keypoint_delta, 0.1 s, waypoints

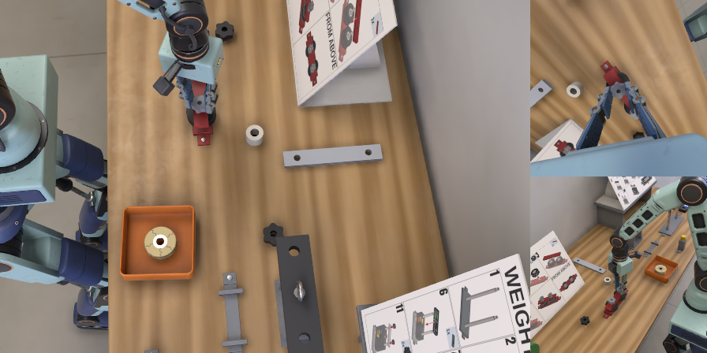R -114 1110 629, 0 100 0, -96 0 28, 29. Base. Camera 1183, 1 92 39, 100 -1 0

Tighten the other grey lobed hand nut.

R499501499491500504509500498 B500500500
